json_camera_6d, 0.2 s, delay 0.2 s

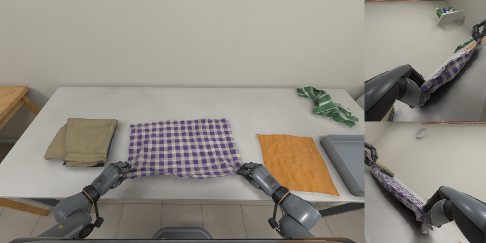R 248 213 659, -39 7 92, -39 -91 -10, 0, tips 14 43 123, 24 50 125, 6 52 126, -13 48 121. L -223 213 661, 39 8 92, -42 90 9, 0, tips 17 -44 122, 24 -57 125, 6 -56 124, -13 -50 121. Base. Head 0 52. Camera 1504, 0 -62 -78
{"right": {"position": [0.248, 0.213, 0.659], "rotation": [-0.833, 0.401, -0.382, -0.394, -0.913, -0.100], "gripper": 0.000, "thumb": [0.014, 0.043, 0.123], "index": [0.024, 0.050, 0.125], "middle": [0.006, 0.052, 0.126], "ring": [-0.013, 0.048, 0.121]}, "left": {"position": [-0.223, 0.213, 0.661], "rotation": [0.823, 0.418, -0.384, -0.416, 0.905, 0.092], "gripper": 0.000, "thumb": [0.017, -0.044, 0.122], "index": [0.024, -0.057, 0.125], "middle": [0.006, -0.056, 0.124], "ring": [-0.013, -0.050, 0.121]}, "base": [0.000, 0.000, 0.000], "head": [-0.001, 0.902]}

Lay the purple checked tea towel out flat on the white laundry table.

{"right": {"position": [0.248, 0.233, 0.657], "rotation": [-0.823, 0.446, -0.351, -0.422, -0.895, -0.149], "gripper": 0.000, "thumb": [0.021, 0.072, 0.110], "index": [0.022, 0.032, 0.117], "middle": [0.006, 0.040, 0.120], "ring": [-0.013, 0.048, 0.121]}, "left": {"position": [-0.222, 0.233, 0.660], "rotation": [0.807, 0.473, -0.354, -0.454, 0.880, 0.138], "gripper": 0.000, "thumb": [0.020, -0.065, 0.111], "index": [0.023, -0.040, 0.118], "middle": [0.006, -0.049, 0.121], "ring": [-0.013, -0.050, 0.121]}, "base": [0.000, 0.000, 0.000], "head": [-0.003, 0.902]}
